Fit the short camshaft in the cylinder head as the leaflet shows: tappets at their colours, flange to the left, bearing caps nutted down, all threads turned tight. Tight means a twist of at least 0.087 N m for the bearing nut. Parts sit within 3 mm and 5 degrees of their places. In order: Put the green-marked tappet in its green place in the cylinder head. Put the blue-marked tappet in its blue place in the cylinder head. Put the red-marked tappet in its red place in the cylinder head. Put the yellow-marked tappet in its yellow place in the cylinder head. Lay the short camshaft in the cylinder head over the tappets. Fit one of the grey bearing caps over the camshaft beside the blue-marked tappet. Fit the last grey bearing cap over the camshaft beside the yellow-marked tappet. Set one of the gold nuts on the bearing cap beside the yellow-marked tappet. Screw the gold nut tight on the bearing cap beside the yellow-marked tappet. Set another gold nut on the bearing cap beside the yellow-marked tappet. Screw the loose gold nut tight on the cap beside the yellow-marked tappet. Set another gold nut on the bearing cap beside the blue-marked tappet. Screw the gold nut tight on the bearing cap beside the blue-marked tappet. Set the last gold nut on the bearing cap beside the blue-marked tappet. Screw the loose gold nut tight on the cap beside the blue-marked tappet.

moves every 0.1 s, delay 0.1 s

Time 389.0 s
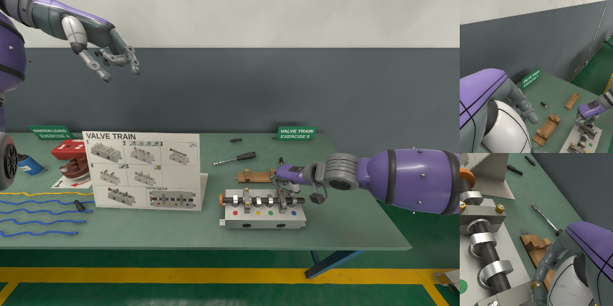C543 R546618329497600504436495577000t514536606i519556608m507544563r490541557e616539267 L445523337549577459436500423025t515481625i515425625m506457574r490460566e403541289 E500542

R501501500500521500500
R501501500500521500500
R501501500500521500500
R501501500500521500500
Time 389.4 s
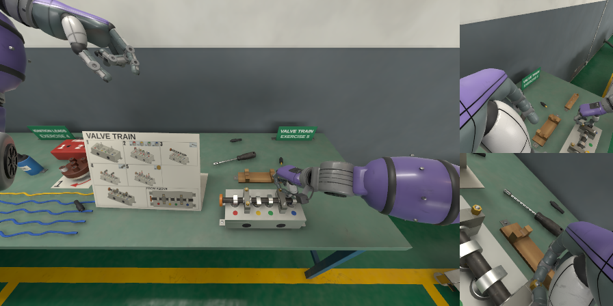C543 R546618329498600505461495592000t514536606i519556608m507545562r490542556e616544266 L445523337549577459436500423025t515481625i515425625m506457574r490460566e403541289 E500542

R501501499500520500500
R500501499500518500500
R500501499500513500500
Rt507520487i504482486r500501500
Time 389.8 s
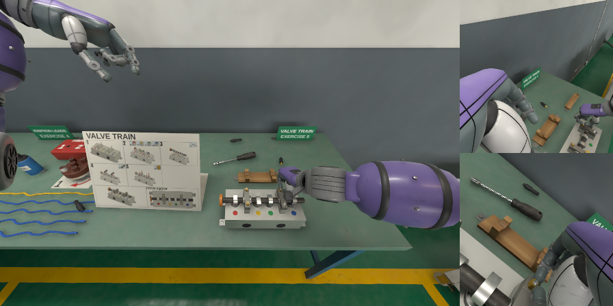C543 R547618329499600505488495599000t515536606i519555608m507545562r490542556e614548268 L445523337549577459436500423025t515481625i515425625m506457574r490460566e403541289 E500542

hold
hold
R498501500t504511494i502490494
R497501500t499500500i500499500r500499500
Rt500499500i500501500
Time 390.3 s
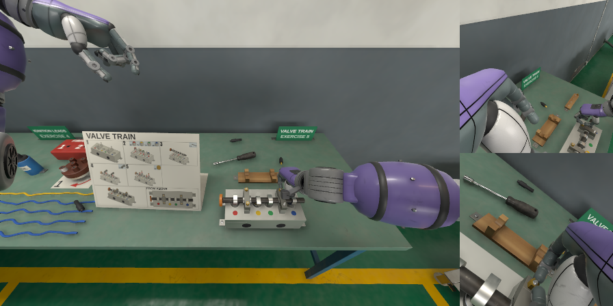C543 R547618329499600505493495600000t515536606i519555608m507545562r490543556e614548268 L445523337549577459436500423025t515481625i515425625m506457574r490460566e403541289 E500542

R496501499t500498500i500502500
Rt501497500i500502499e498497504
Rt501496501i500503500
Rt501493500i498508499m500499504r500499504
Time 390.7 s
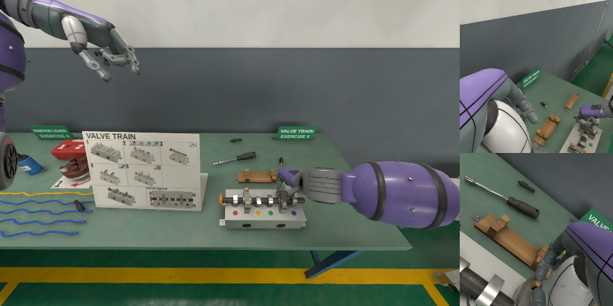C543 R546618329499600505493495600003t515533606i519558608m507545562r490542556e613548269 L445523337549577459436500423025t515481625i515425625m506457574r490460566e403541289 E500542

R500500500t502496500m500498507r500499505
Rt502497500i499504500m500499508r500499507
Rt502500500m500500506r500499506
R500500500500499500500m500500505
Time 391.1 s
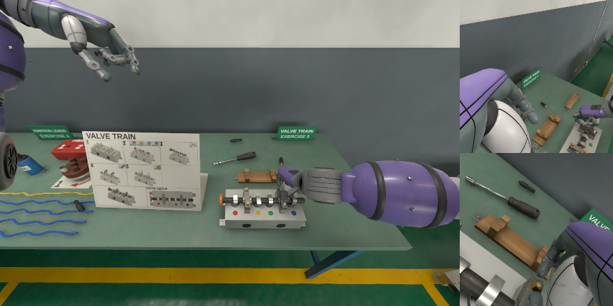C543 R546618329499600505493495600011t517528606i518565607m507543569r490541561e613548269 L445523337549577459436500423025t515481625i515425625m506457574r490460566e403541289 E500542

R500500501500492500500
R501499501500484499500t500501500r500500501
R501499501499473500500r500500501
R500500500499465500500
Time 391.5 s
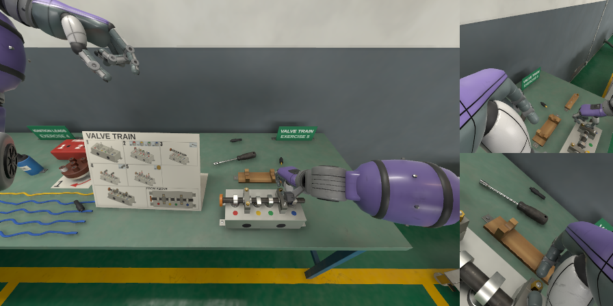C543 R546618329500600505482495598010t518529606i518564608m507543574r490540565e614547268 L445523337549577459436500423025t515481625i515425625m506457574r490460566e403541289 E500542

R499500500500464501500
R499500500500466501500e500478504
R499500501500469500500
R500499502500472500500
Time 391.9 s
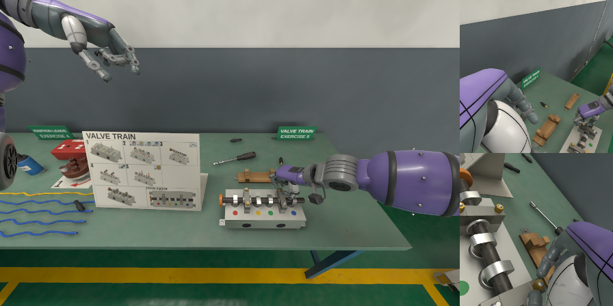C543 R546618329497600503434496575009t518529606i518564608m507543574r490540566e616540266 L445523337549577459436500423025t515481625i515425625m506457574r490460566e403541289 E500542

R501500501500474500500
R500499501500476500500e497507504
R499500500500476500500
R499501498500478501500
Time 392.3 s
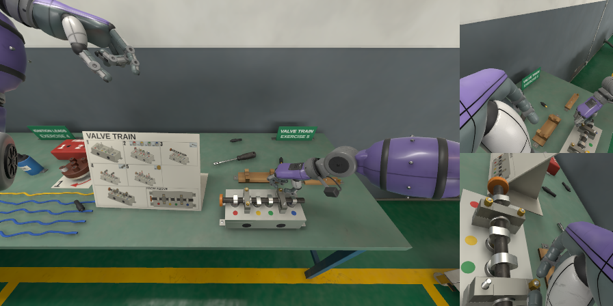C543 R546618329497600502412496548009t518529606i518564608m507543574r490540566e614536270 L445523337549577459436500423025t515481625i515425625m506457574r490460566e403541289 E500542

R498500499500485501500
hold
hold
hold
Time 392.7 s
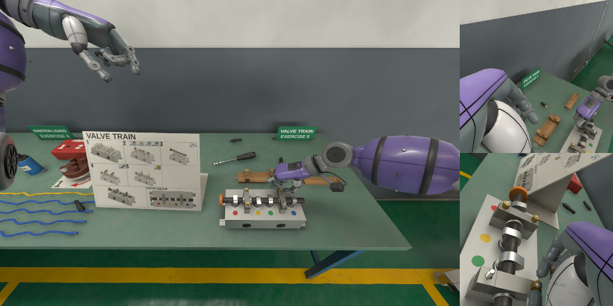C543 R545618329495600501405495532009t518529606i518564608m507543574r490540566e613540271 L445523337549577459436500423025t515481625i515425625m506457574r490460566e403541289 E500542

Rt500504500i501495500
hold
Rt500504500i501495500
Rt500503500i500495500
Ri500495500
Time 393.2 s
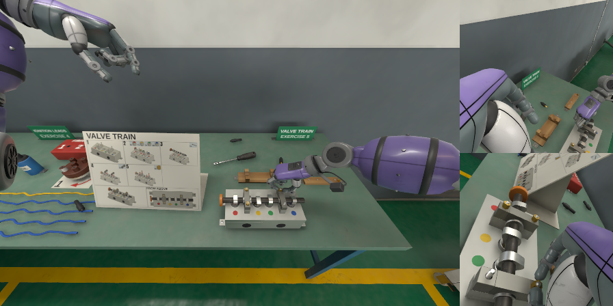C543 R545618329495600501405495532003t518533606i519559608m507543574r490540566e613540271 L445523337549577459436500423025t515481625i515425625m506457574r490460566e403541289 E500542

Rt500497500i500495500
Rt500503498i501495497r500500499
Rt502512493i503488491m500500497r500500497
Rt502520489i504482486
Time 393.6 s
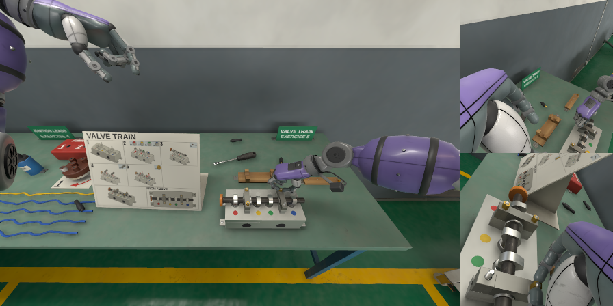C543 R545618329495600501405495532002t518533606i518556609m507543574r490540566e613540271 L445523337549577459436500423025t515481625i515425625m506457574r490460566e403541289 E500542

Rt502519489m500500497r500500497
R501500500500502500500t502518490i504482488m500500497r500500497
R501501500500508500500t502520488i504480486m500500497
R501501500500515499500m500500497r500500497
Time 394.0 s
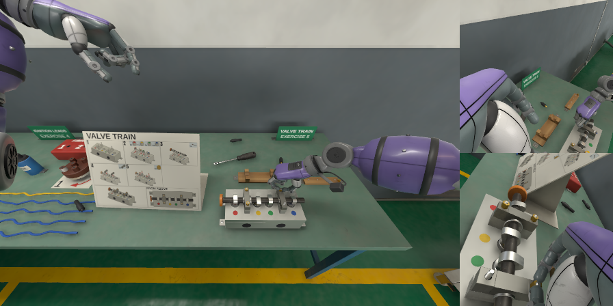C543 R545618329496600501406495534000t518535606i519556608m507543569r490540561e613540271 L445523337549577459436500423025t515481625i515425625m506457574r490460566e403541289 E500542

R501501500500519499500m500500497r500501497
R501501500500521500500m500500497
R501502499500522501500
R501502499500522500500t504520487m500500497r500501498
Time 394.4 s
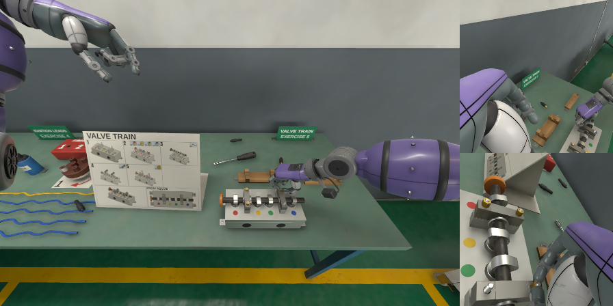C543 R546618329497600503419496558000t516535606i519555608m507543566r490541558e614537270 L445523337549577459436500423025t515481625i515425625m506457574r490460566e403541289 E500542

R501502499500522500500
R501502499500523500500
R502502499500522500500m500502499r500501499
R502502500499523500500
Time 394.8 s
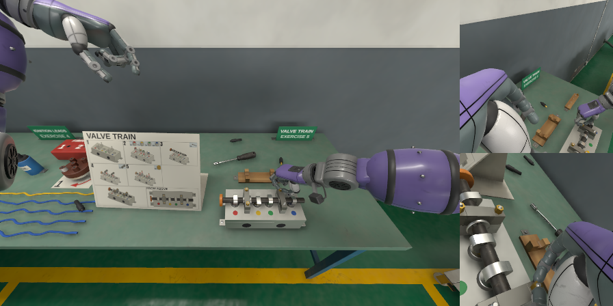C543 R546618329497600504440495580000t514535606i519556609m507543563r490542556e616539267 L445523337549577459436500423025t515481625i515425625m506457574r490460566e403541289 E500542

R502501500500523500500
R502501500500523500500
R502501500500523500500e495507506
R502501499500522500500
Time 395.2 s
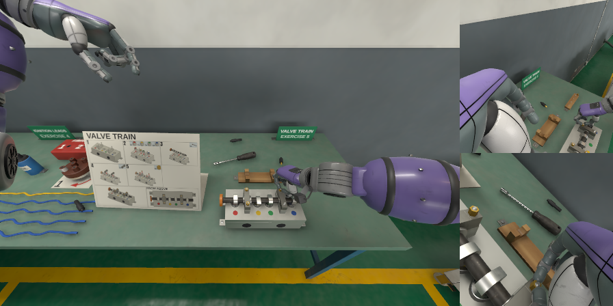C543 R546618329498600505468495594000t514535606i519556609m507545563r490543556e616544266 L445523337549577459436500423025t515481625i515425625m506457574r490460566e403541289 E500542

R501501499500520500500
R500501499500515500500
R500501499500508500500
Rt507520487
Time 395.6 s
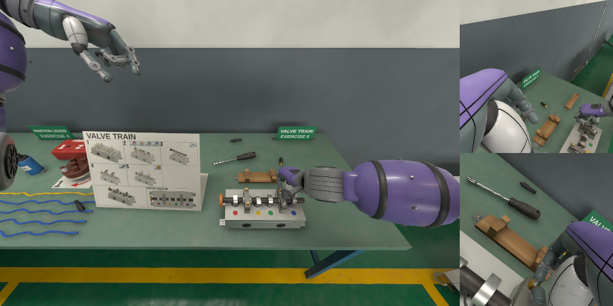C543 R547618329499600505492495600000t515536606i519555608m507545563r490543556e614547269 L445523337549577459436500423025t515481625i515425625m506457574r490460566e403541289 E500542

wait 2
R498501500t504513493i502488492
Rt500502499i500498499
R497501499t500499500i500501500
Rt500498500i500502500
Rt500497500i500502500
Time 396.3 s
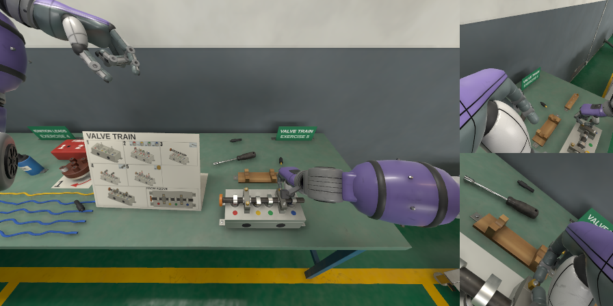C543 R547618329499600505493495600000t515535606i519556609m507545563r490543556e613547269 L445523337549577459436500423025t515481625i515425625m506457574r490460566e403541289 E500542

R498500500t500497500i499502500
Rt501493501i499508499m500499503r500499503
Rt502496501i499509499m500498507r500498506
Rt502499500i499505499m500498507r500497507
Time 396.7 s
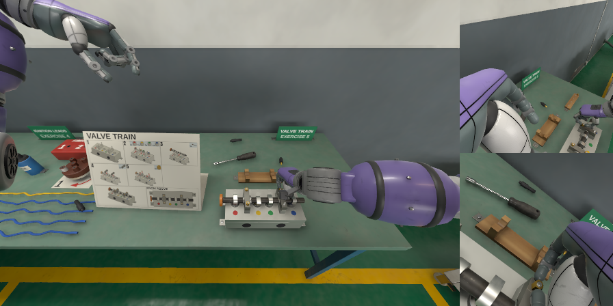C543 R546618329499600505493495600005t515532606i518558609m507545563r490543556e613547270 L445523337549577459436500423025t515481625i515425625m506457574r490460566e403541289 E500542

Rm499499507r500499506
R501500500500499499500t501501500i500499500m499500505r500500504
R501500500500493499500r500500503
R500499501499484500500
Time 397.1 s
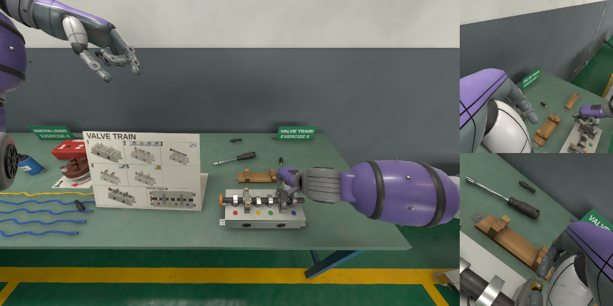C543 R546618329500600505492495600009t517530606i518565608m506543572r490540564e613547270 L445523337549577459436500423025t515481625i515425625m506457574r490460566e403541289 E500542

R500499501499473500500i500499500
R500500500500465500500m500500501e508484492
R500500500500464501500
R499500501500467501500e499477505
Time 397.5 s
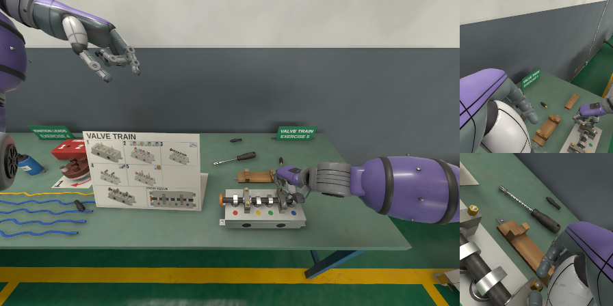C543 R546618329499600504466496594009t517530607i518565608m506543573r490540566e616543267 L445523337549577459436500423025t515481625i515425625m506457574r490460566e403541289 E500542

R499500501500470501500
R500499501500472500500
R500501501500476500500e494490510
R500499501500478500500e498507503
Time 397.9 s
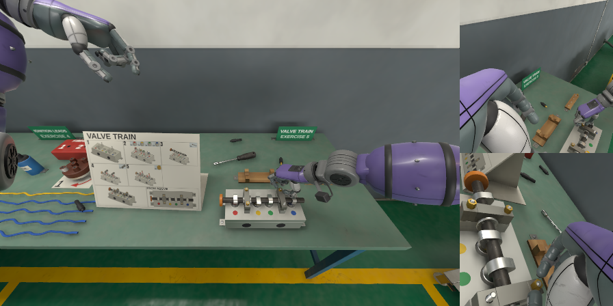C543 R546618329497600503424496565009t517530606i518564608m506543574r490540566e614534270 L445524337549577459436500423025t515481625i515425625m506457574r490460566e403541289 E500542

R499501499499478500500
R499500499500479501500
R498500499500484501500
R499500499500492500500
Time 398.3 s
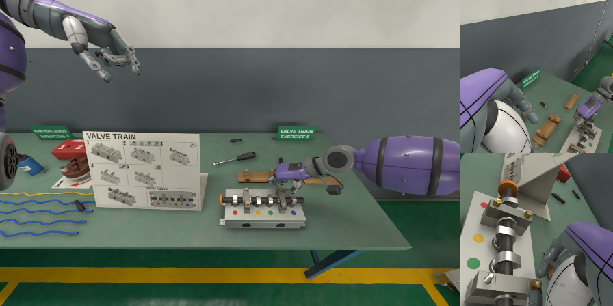C543 R546618329496600502408496540009t517530606i518564608m506543574r490540566e613538272 L445523337549577459436500423025t515481625i515425625m506457574r490460566e403541289 E500542

R499500500500497500500
hold
hold
hold
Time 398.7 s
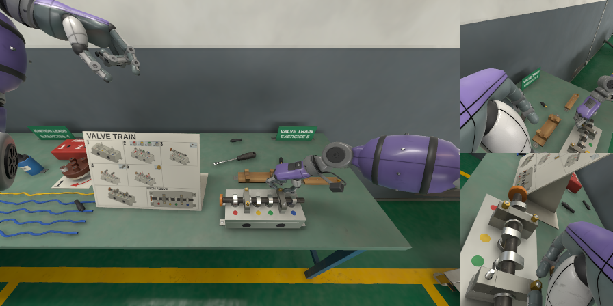C543 R545618329495600502406495533009t517530606i518564608m506543574r490540566e613539272 L445523337549577459436500423025t515481625i515425625m506457574r490460566e403541289 E500542

Rt500505500i500495500
hold
Ri500495500
Rt500501500i501495500
Rt500497500i501495500
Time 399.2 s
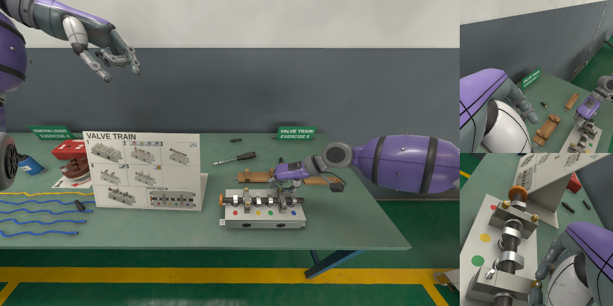C543 R545618329495600501406495533003t517534607i518560608m506543574r490540566e613539272 L445523337549577459436500423025t515481625i515425625m506457574r490460566e403541289 E500542

R500500500i501495500
Rt501503498i501496498
Rt502513494i502489493m500500498r500500498
Rt502520489i503483487m500500497r500500497
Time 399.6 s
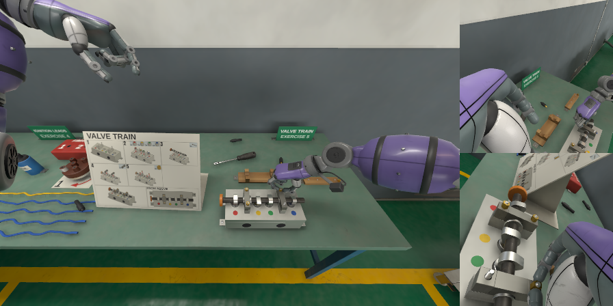C543 R545618329495600502406495533002t517532606i519556609m506543574r490540566e613539272 L445523337549577459436500423025t515481625i515425625m506457574r490460566e403541289 E500542

Rt502519489i503482487m500500497
R501501499500505500500t502520488i503480486m500500497r500500497
R501501500500511500500i504480486m500500497r500500497
R501501500500517499500m500500497
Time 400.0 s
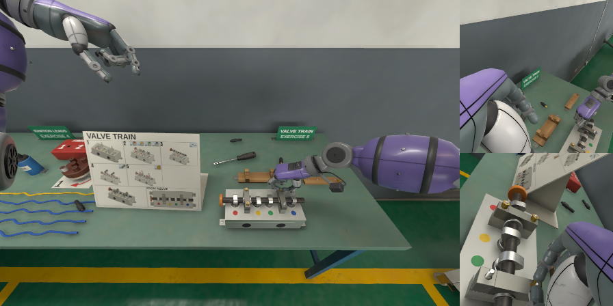C543 R545618329496600502406495535000t518535606i519556608m506543571r490540563e613539272 L445523337549577459436500423025t515481625i515425625m506457574r490460566e403541289 E500542

R501501500500520499500m500500497r500500497
R501501499500521500500e504495495
R501501499500521501500m500500497r500501497
R501501499500522500500
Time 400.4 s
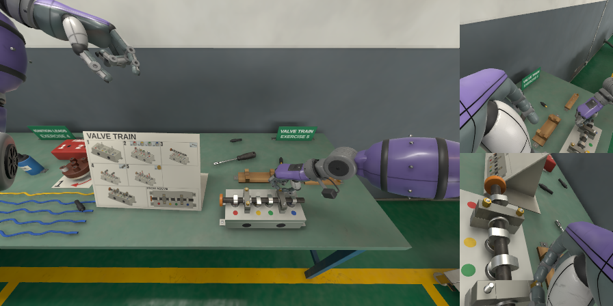C543 R546618329497600503418496558000t516536606i519556608m506543567r490540559e614535270 L445523337549577459436500423025t515481625i515425625m506457574r490460566e403541289 E500542

R501501499500522500500m500500497r500501498
R501501500500522500500
R502501500500523500500
R502501500500523500500m500502499r500502499
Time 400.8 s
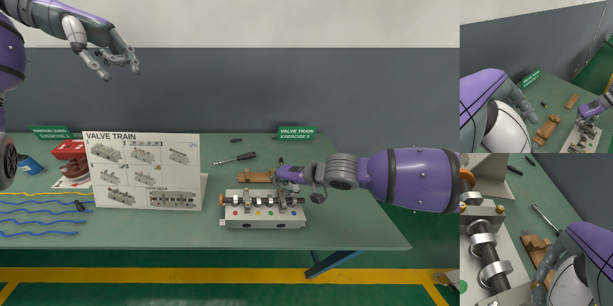C543 R546618329497600504439495579000t514536606i519556609m506543564r490541557e616539267 L445523337549577459436500423025t515481625i515425625m506457574r490460566e403541289 E500542

R502501500500523500500
R502501500500523500500
R501501499500522500500
R501501499500521500500t506520487
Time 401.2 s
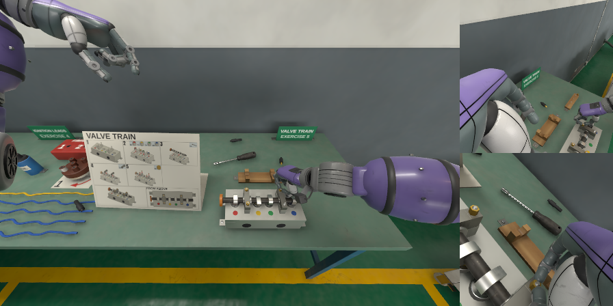C543 R546618329499600505467495594000t515535606i519556608m506545563r490543556e616544266 L445523337549577459436500423025t515481625i515425625m506457574r490460566e403541289 E500542

R501501499500519500500
R500501499500513500500
R499501499500506500500
hold
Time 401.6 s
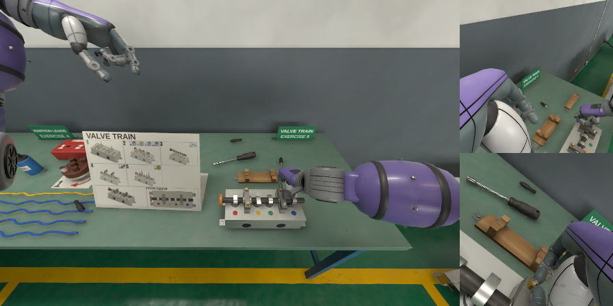C543 R547618329499600505492495600000t516536606i519555608m506545563r490543556e614547269 L445523337549577459436500423025t515481625i515425625m506457574r490460566e403541289 E500542

hold
Rt504514492i503486491
R498501500t501504498i501496498
R497501500t500499500i500501500
Rt500498500
R497501499t501498500i500502500
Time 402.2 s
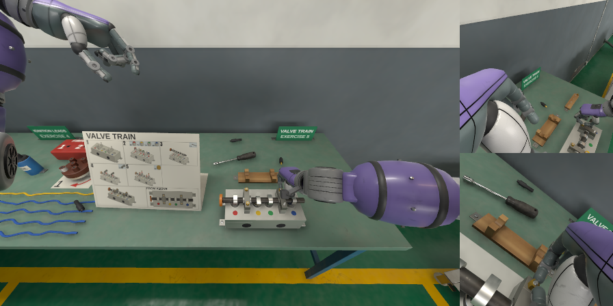C543 R547618329500600505493495600000t515535606i519555608m506545563r490543556e613548269 L445523337549577459436500423025t515481625i515425625m506457574r490460566e403541289 E500542

Rt501497501i500502500
Rt501494501i499508500m500499502r500499502
Rt501493501i498509499m500499506r500499505
R500500500t502495501i499507499r500499505
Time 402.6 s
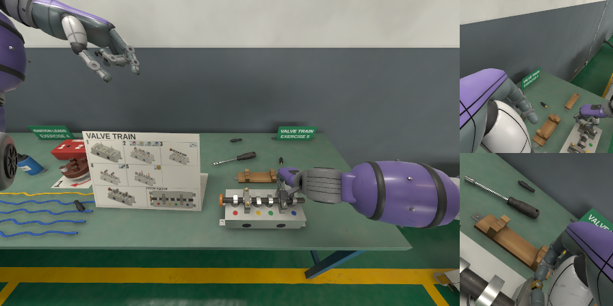C543 R546618329499600505493495600005t516532607i518559608m506545563r490543556e613548269 L445523337549577459436500423025t515481625i515425625m506457574r490460566e403541289 E500542

Rt502497500i500501500m500500506r500499505
R500500500499499500500i500499500m500500506r500499505
R500500500499492500500r500499504e502493498
R501499501500484500500t501500500m500500502r500499503
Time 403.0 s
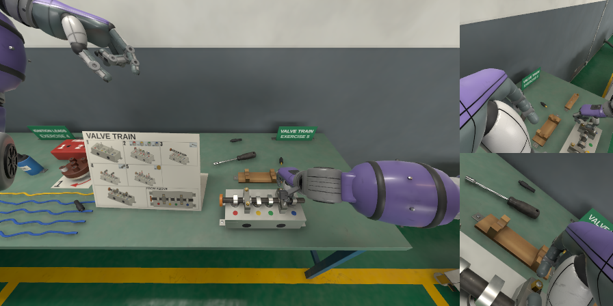C543 R546618329500600505493495600012t517527607i518565608m506544570r490542562e613548269 L445523337549577459436500423025t515481625i515425625m506457574r490460566e403541289 E500542

R501499501500473500500t500502500m500500501
R500501500500465500500t500503500m500500501
R499500501500464500500
R499500501500466500500e499476506
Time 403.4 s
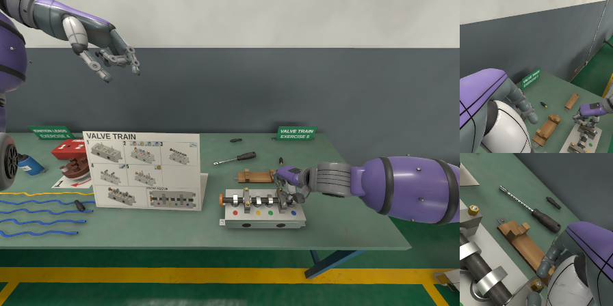C543 R546618329499600504459496591011t518528607i518565608m506544573r490540566e616544267 L445523337549577459436500423025t515481625i515425625m506457574r490460566e403541289 E500542

R499500501500468501500
R501499501500472501500
R501500501500476500500e495491509
R500499501500477500500e498507504
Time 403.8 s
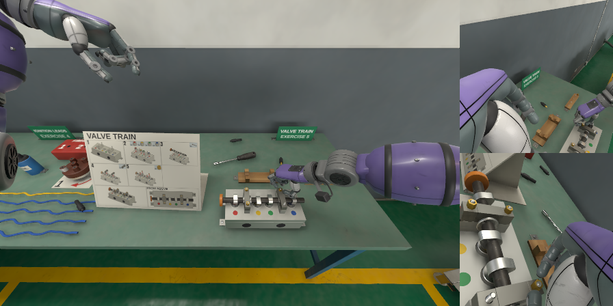C543 R546618329497600503427496568010t518529606i518565608m506544574r490540566e614535270 L445523337549577459436500423025t515481625i515425625m506457574r490460566e403541289 E500542

R499501499500477500500
R499500499500478500500
R498500500500484501500
hold
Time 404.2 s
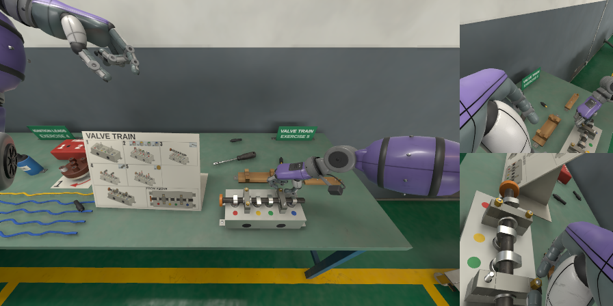C543 R546618329496600502409496542010t518529606i518565608m506544574r490540566e613538271 L445523337549577459436500423025t515481625i515425625m506457574r490460566e403540289 E500542

hold
hold
Rt500503500i501496500
Rt500504500i501495500
Ri501495500
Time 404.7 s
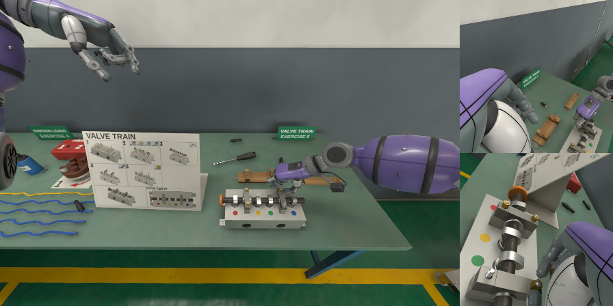C543 R545618329495600501406495533009t518530607i518564608m506544574r490540566e613539272 L445523337549577459436500423025t515481625i515425625m506457574r490460566e403541289 E500542

Rt499503500i500495500
Ri500495500
Rt500501500i500495500
Rt500499499i500499499
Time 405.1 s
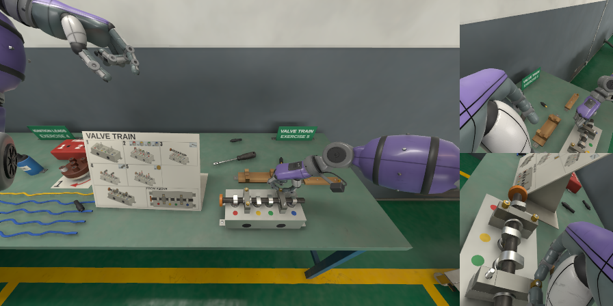C543 R545618329495600501406495533002t517534607i518558608m506544574r490540566e613539272 L445523337549577459436500423025t515481625i515425625m506457574r490460566e403541289 E500542

Rt501508495i502492494m500500498r500500499
Rt502516490i503485489m500500497r500500497
Rt503520488i504482487m500500497
R500500499500502500500t502518489m500500497r500500497
R500500499500508499500t502520488i503480487m500500497r500500497
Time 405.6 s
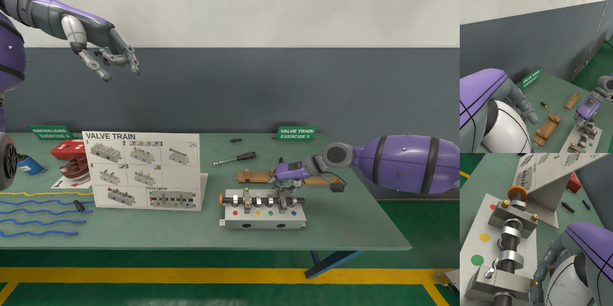C543 R545618329495600501406495533000t518535606i519556607m506544571r490540563e613539272 L445523337549577459436500423025t515481625i515425625m506457574r490460566e403541289 E500542

R501500499500514499500m500500497
R501501500500518500500t503519488m500500497r500500497
R501501499500521500500i504481486m500500497e503493495
R501501499500522500500m500500497r500501497
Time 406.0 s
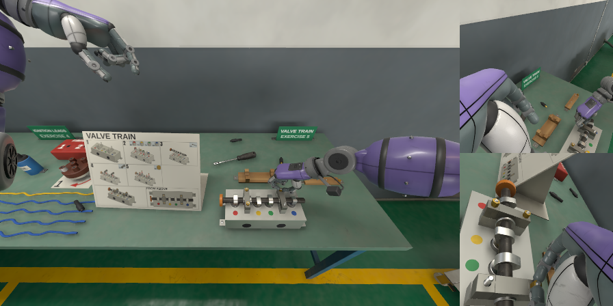C543 R546618329496600502411496545000t517536606i519556608m506544568r490540560e614536270 L445523337549577459436500423025t515481625i515425625m506457574r490460566e403541289 E500542

R501501499500522500500
R501501499500522500500m500501497
R501501499500523500500r500501499
R501501499500522500500
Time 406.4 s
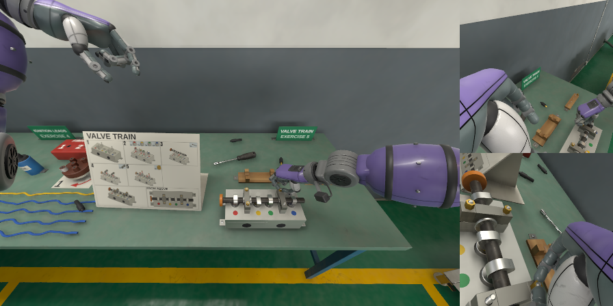C543 R546618329497600503428495570000t515536606i519556608m506544565r490541557e615537268 L445524337549577459436500423025t515481625i515425625m506457574r490460566e403541289 E500542

R501501499500523500500
R502501499500523500500t507520487r499501499
R502501499500523500500
R502501499500522500500
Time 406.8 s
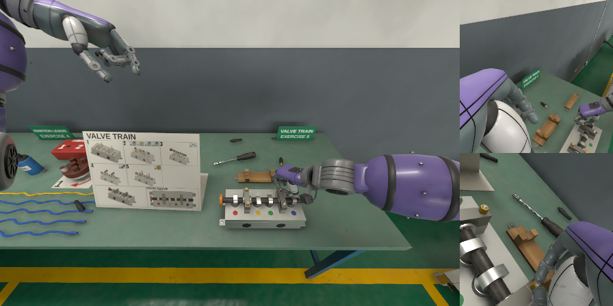C543 R546618329498600504453495588000t514535606i519556608m506545563r490542556e616543266 L445523337549577459436500423025t515481625i515425625m506457574r490460566e403541289 E500542

R500501499500522500500
R500500499500520500500
R499500499500516500500
R499500499500509499500
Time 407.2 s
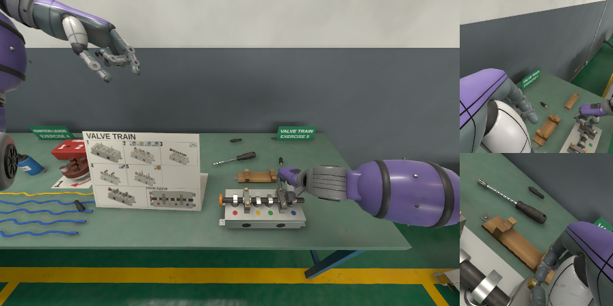C543 R547618329499600505485495599000t516536606i519555608m506545563r489543556e614547268 L445523337549577459436500423025t515481625i515425625m506457574r490460566e403541289 E500542

hold
hold
R498500499499500500500t506518489i504484489
R497500499t503509495i502492495
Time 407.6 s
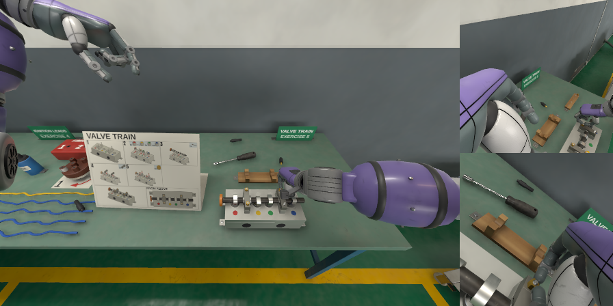C543 R547618329500600505493495600000t515536606i519555608m506545563r489543556e613548269 L445523337549577459436500423025t515481625i515425625m506457574r490460566e403541289 E500542

Rt500499500i500499500
R496500499i500501500
Rt500498500i499502500
Rt501497500i500502499
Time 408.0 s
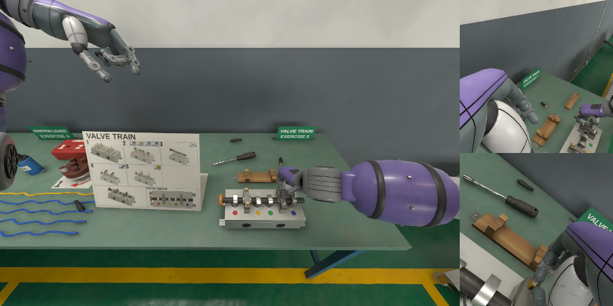C543 R547618329500600505493495600000t515535606i519556608m506545563r489543556e613548269 L445523337549577459436500423025t515481625i515425625m506457574r490460566e403541289 E500542

Rt501495501i500504499
R500501500t502493501i499508499m500499505r500498504
Rt502497500i499507500m500499506r500499505
Rt501500499i499504500m500500507r501499505
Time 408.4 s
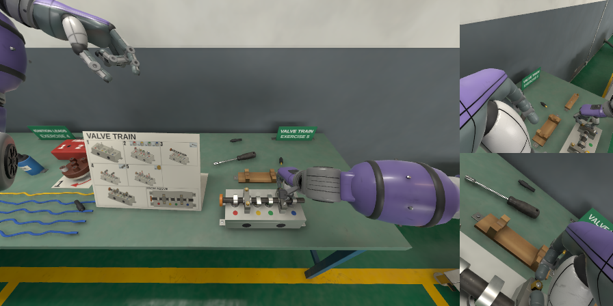C543 R546618329500600505493495600006t515531607i519559607m506545563r489543556e613548270 L445523337549577459436500423025t515481625i515425625m506457574r490460566e403541289 E500542

R500500500500499500500t501502499m500500506r501499506
R500500500500492500500i500499500m500500505
R500499501500483500500r500499504e507491493
R500499501500473500500m500500502
